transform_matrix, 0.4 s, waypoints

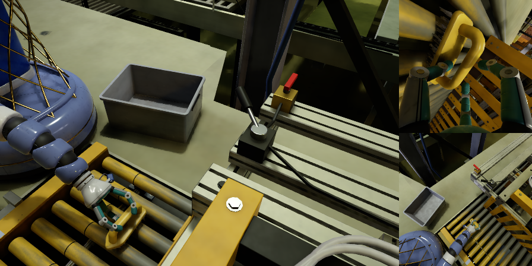R 724 -167 142, 81 0 -59, 59 -1 81, 55, tips 0 -35 147, 31 18 147, -30 18 146. Camera 1136 -443 935, -36 63 -69, 86 52 2
matrix: 0.005 0.586 0.810 0.724 1.000 -0.005 -0.002 -0.167 0.003 0.810 -0.586 0.142; gripper: 0.055; thumb: 0.000 -0.035 0.147; index: 0.031 0.018 0.147; middle: -0.030 0.018 0.146

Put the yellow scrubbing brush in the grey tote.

matrix: 0.005 0.586 0.810 0.725 1.000 -0.005 -0.002 -0.168 0.003 0.810 -0.586 0.141; gripper: 0.051; thumb: 0.000 -0.032 0.147; index: 0.028 0.017 0.147; middle: -0.028 0.017 0.146
